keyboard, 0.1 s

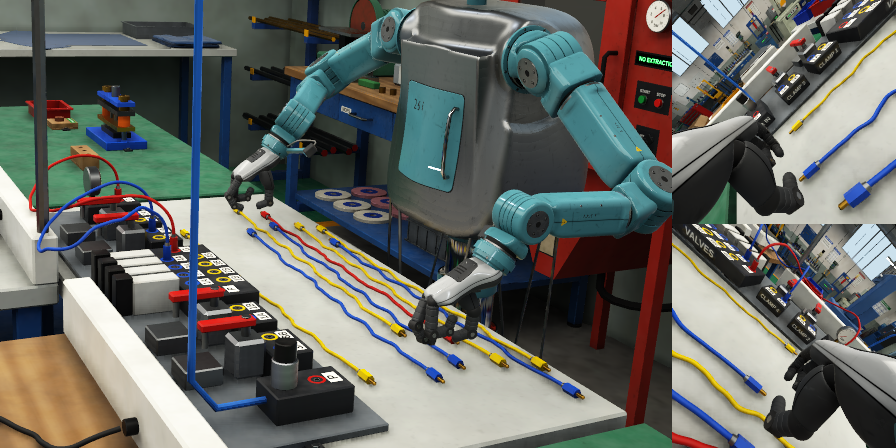R -152 587 2097, 0 100 0, -90 0 -43, 16, tips 17 26 106, 17 69 108, 6 44 75. L 193 575 1378, 0 100 0, 90 0 43, 15, tips 17 -25 107, 17 -68 108, 6 -43 74. Base. Camera 633, 2 28 96, 100 -6 0

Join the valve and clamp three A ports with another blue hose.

L> f3 x1
